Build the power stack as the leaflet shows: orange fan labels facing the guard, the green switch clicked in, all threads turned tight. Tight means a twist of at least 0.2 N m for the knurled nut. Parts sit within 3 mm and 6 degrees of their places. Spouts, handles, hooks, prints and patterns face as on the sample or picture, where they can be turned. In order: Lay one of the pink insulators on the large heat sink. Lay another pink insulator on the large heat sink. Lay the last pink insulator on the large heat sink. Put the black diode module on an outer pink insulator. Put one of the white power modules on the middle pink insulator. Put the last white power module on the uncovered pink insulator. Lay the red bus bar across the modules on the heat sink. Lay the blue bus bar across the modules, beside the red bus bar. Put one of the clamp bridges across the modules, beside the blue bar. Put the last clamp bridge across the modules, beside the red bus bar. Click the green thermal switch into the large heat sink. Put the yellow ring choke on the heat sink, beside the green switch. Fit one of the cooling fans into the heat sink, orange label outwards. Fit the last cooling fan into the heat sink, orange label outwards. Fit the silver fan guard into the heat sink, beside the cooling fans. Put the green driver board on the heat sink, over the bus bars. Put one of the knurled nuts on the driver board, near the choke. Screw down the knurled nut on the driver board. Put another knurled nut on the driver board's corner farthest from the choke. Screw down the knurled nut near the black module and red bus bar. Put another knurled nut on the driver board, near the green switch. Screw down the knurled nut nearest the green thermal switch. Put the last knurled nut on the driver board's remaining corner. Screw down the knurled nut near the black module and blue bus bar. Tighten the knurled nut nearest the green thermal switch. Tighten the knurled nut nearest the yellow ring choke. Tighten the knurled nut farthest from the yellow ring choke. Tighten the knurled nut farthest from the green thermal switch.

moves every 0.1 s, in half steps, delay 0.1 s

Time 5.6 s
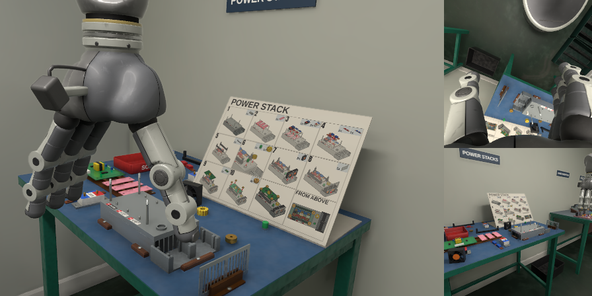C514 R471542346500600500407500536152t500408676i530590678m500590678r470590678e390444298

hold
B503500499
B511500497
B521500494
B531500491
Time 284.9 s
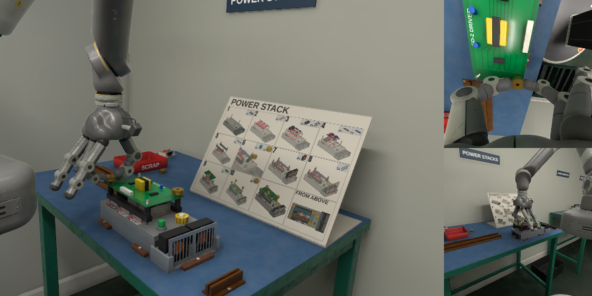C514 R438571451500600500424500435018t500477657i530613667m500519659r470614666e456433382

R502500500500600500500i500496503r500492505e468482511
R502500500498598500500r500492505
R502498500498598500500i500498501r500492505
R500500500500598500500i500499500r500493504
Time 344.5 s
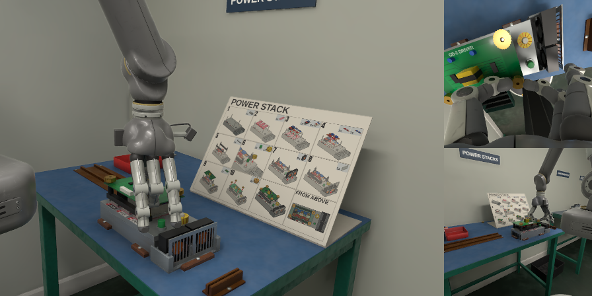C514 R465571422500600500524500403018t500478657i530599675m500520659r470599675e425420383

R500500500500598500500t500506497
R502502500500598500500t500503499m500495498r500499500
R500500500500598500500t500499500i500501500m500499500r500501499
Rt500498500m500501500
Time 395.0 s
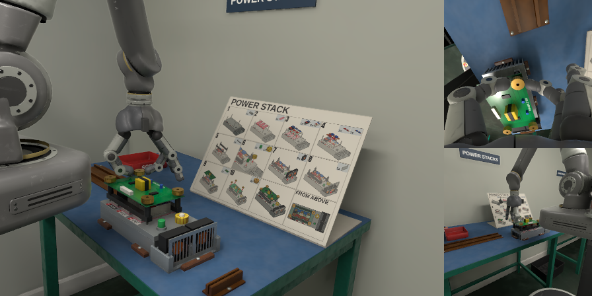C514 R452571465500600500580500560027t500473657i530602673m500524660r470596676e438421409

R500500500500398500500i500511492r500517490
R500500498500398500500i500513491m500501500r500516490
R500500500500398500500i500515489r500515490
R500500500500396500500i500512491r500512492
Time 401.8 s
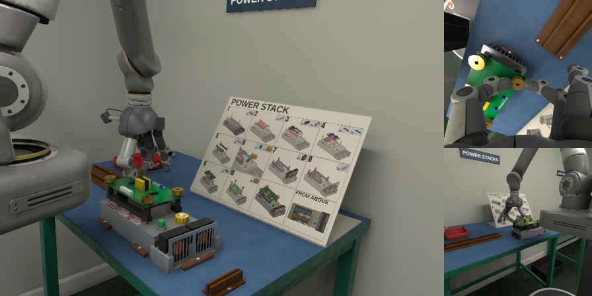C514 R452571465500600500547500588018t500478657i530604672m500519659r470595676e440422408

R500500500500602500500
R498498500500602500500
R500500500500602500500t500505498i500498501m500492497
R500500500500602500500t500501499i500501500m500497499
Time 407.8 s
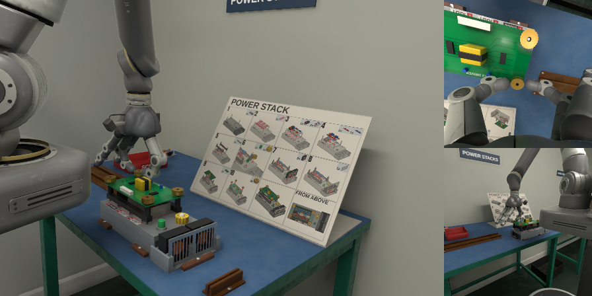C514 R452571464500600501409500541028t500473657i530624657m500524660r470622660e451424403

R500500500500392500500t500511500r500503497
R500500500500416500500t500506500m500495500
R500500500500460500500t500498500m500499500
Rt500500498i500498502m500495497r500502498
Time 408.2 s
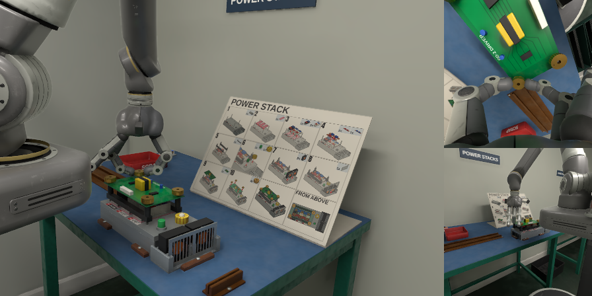C514 R452571464500600501402500481021t500478659i530624657m500522661r470621660e457426401

Rt500503497i500493506m500490495r500498501
Rt500506496m500488494r500494505
R500500500500526500500i500492506m500490495r500493505
R500500500500570500500t500507497i500492506m500489495r500494504
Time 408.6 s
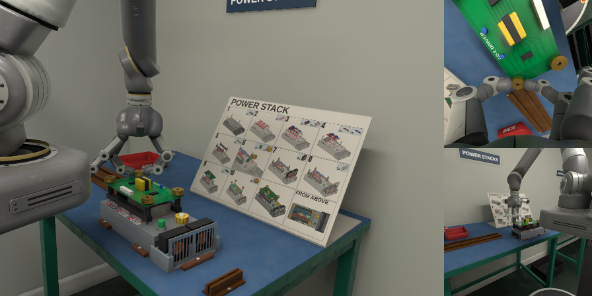C514 R452571464500600500401500490019t500477657i530618663m500519659r470614666e456426402

R500500500500600500500i500492506r500496503
R500500500500608500500i500492505r500499500
R500500500500608500500i500492505r500502499
R500500500498606500500i500492505
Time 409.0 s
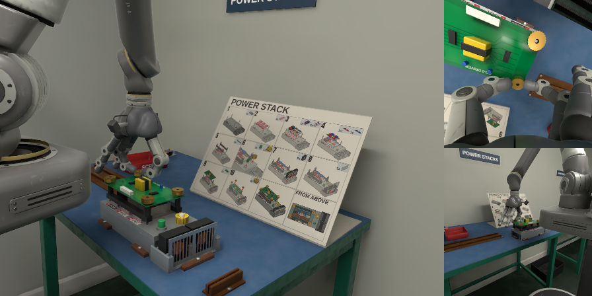C514 R452571465500600500424500565018t500477657i530608670m500519659r470608670e448423405

R500498500500606500500i500492505r500496502
R500500500500608500500i500492504r500498501e482496506
R500500500500606500500i500495502r500498501
R500500500500604500500i500497501r500496502
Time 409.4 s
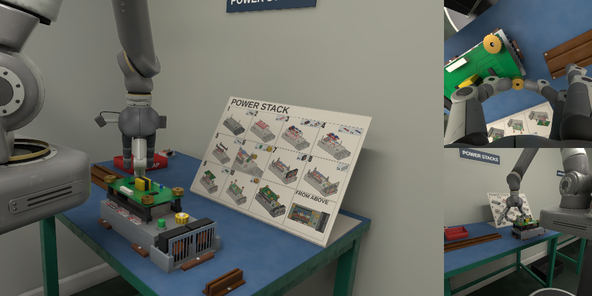C514 R452571465500600500497500600018t500478657i530598675m500519659r470606671e443422407

R500500500500604500500i500496501
R500500500500602500500
R500498500500602500500r500496502
R498498500500602500500
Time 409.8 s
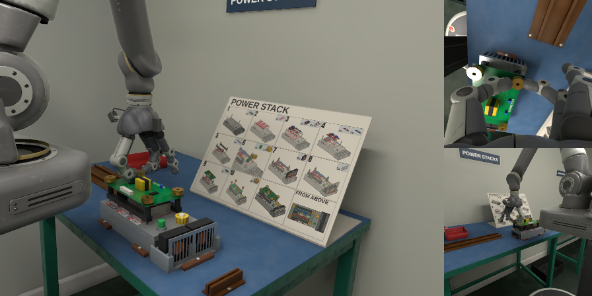C514 R452571465500600500570500572018t500478657i530594676m500519659r470601674e439422409

R500500500500602500500
R500500500500602500500t500503499m500494498
R498500500500602500500t500499500m500499500r500502499
R500500500500570500500t500498500m500501500
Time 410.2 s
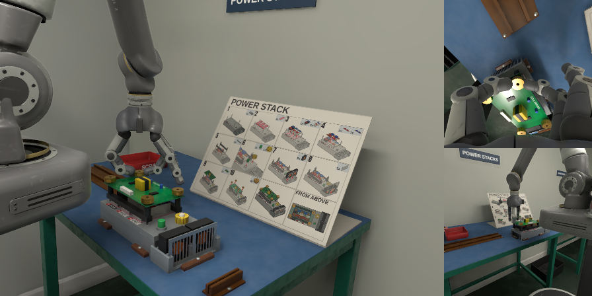C514 R452571464500600500600500500019t500477658i530594676m500520660r470599675e435421410

R500500500500488500500t500497500m500502500
R500500500500420498500t500496500m500503500e514502494
R500500500500398498500t500497500i500502499r500502499
R500500500500396500500m500502499
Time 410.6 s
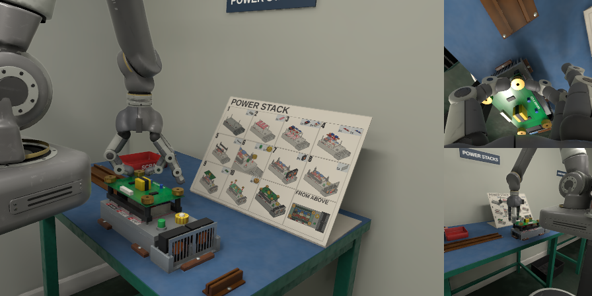C514 R452571465501600500592499539026t500474657i530594676m500523660r470601674e437421409

R498500500500398502500i500511495r500509495
R500500500500398500500i500519490m500501500r500514491
R502500498500398500500i500517490r500516488
R500500498500398500500i500515489r500513490
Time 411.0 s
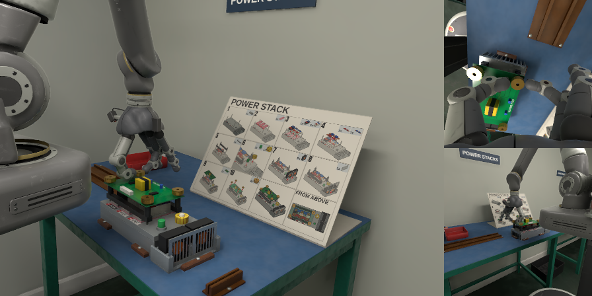C514 R452571464500600500536500593028t500473657i530611667m500524660r470614666e440422408

R500500500500396500500i500512491r500509492
R500500500500394500500r500506495e528506490
R500500500500394500500i500505496
R502500500500394500500i500503498
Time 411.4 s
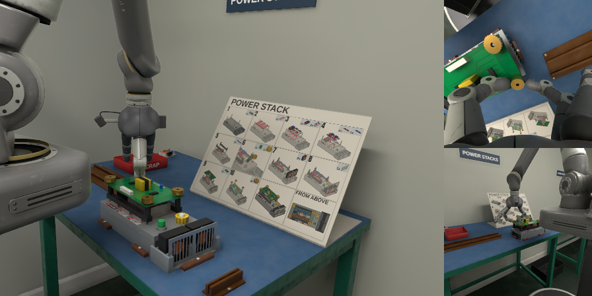C514 R452571465500600500456500590028t500473658i530623659m500524660r470624658e446423406

R500500500500392500500
R500500500500394500500
R502500500500394500500t500506500m500495500
R500500500500390500500t500501500m500499500e540514485
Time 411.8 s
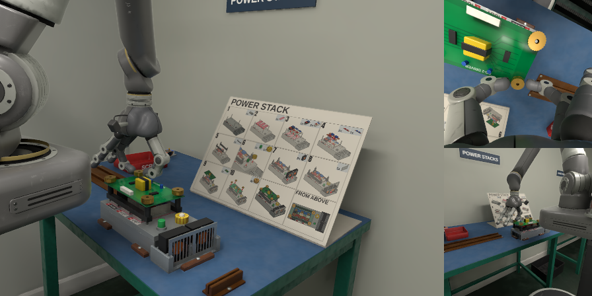C514 R452571464500600500404500528027t500473658i530625657m500524660r470624657e452424403

R500500500500402500500t500503499i500498501m500496498r500498502
R502500500500446500500t500499500i500499500m500496500r500501500
Ri500501499m500499500
Rt500502499i500499501m500495498r500499501
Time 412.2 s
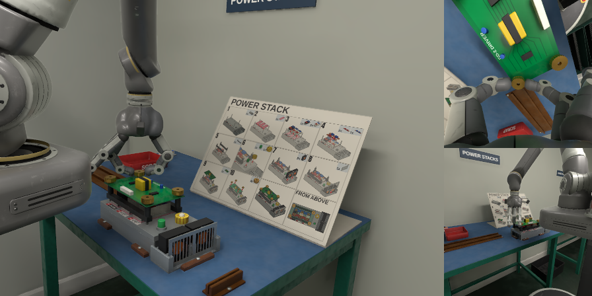C514 R452571465500600500402500481023t500475657i530624657m500521660r470624657e457426401

Rt500505498i500495504m500492496r500495504
Rt500506497i500493506m500489495r500491507
R500500500t500505498i500492506r500492507
R500500500500532500500t500506498i500492506m500489495r500492506
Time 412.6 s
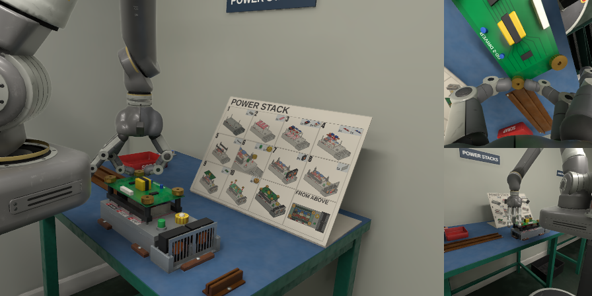C514 R452571465500600500402500482020t500477657i530618662m500520659r470616664e457426401

R500500500500576500500i500492506r500492506
R500500500500598500500t500506498i500492505r500492505
R500500500500604500500i500492505m500489496r500492505
R500500500500604500500i500492505r500494504
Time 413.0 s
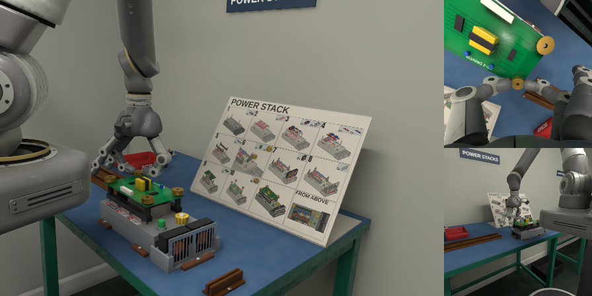C514 R452571465500600500413500549019t500477657i530608669m500519659r470607670e450424404

R500500500500602500500i500492505r500493504
R500500498500602500500t500507497i500492504r500495502
R500500498500602500500t500506498i500493504m500490496r500498501
R500500500500604500500t500503499i500499500m500495498r500502499
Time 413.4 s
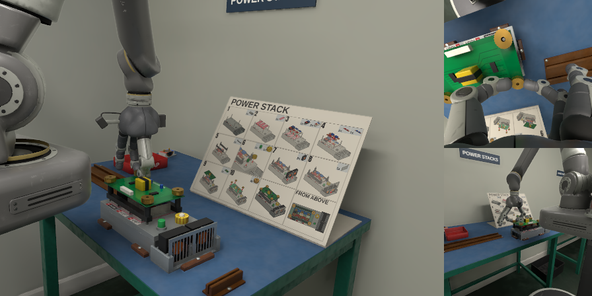C514 R452571465501600500474500597019t500477657i530599674m500519660r470600674e444422407

R500500500500602500500t500499500i500505498m500499500r500504499
R500500500500570500500t500498500m500501500r500502499
R500502500500528500500t500497500i500504498m500503500
Rt500497500
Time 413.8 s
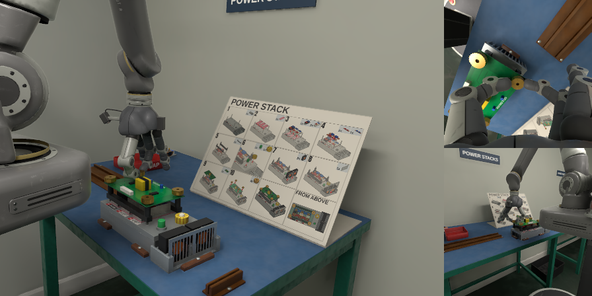C514 R452571465500600500527500596023t500475657i530604672m500521660r470604673e441422408

hold
Rt500499500i500507496m500502500r500507495
Ri500514491m500502500r500514491
Rt500503501i500520485m500498500r500520485
Rt500506501m500495500
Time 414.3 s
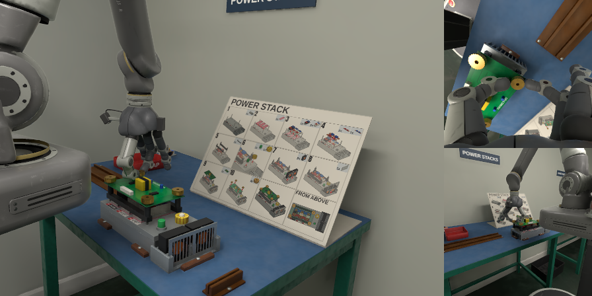C514 R452571465500600500526500596027t500473657i530613666m500524660r470614666e441422408

Ri500509493
Rt500501500m500495500
Rt500504497i500499501m500492496r500502498
R500500500t500512493i500494505m500479488r500499501
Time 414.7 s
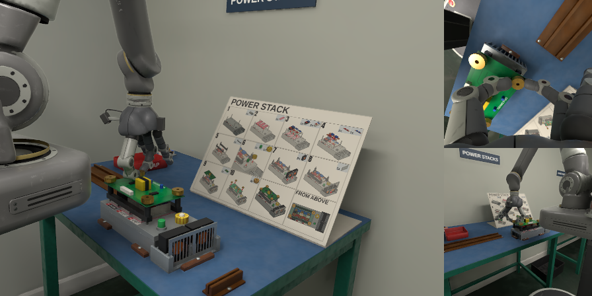C514 R452571465500600500526500596020t500476658i530625657m500520661r470621660e441422408

Rt500520488i500493506m500470479r500495504
Rt500520488i500492506m500469479r500493506
Rt500521488i500492506m500468479r500492506
Ri500492506r500492506
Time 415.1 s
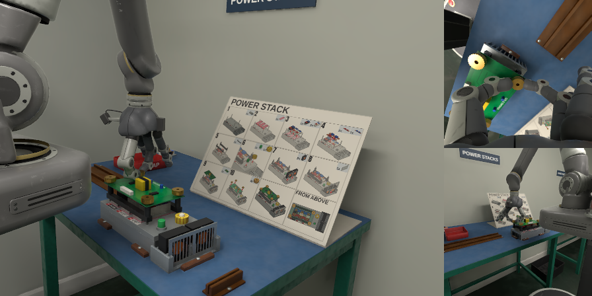C514 R452572465500600500526500596016t500478657i530616664m500518659r470615666e441422408

Ri500492505r500493505
Ri500492505
Ri500492505r500498501
Rt500520488i500492505m500469479r500499501
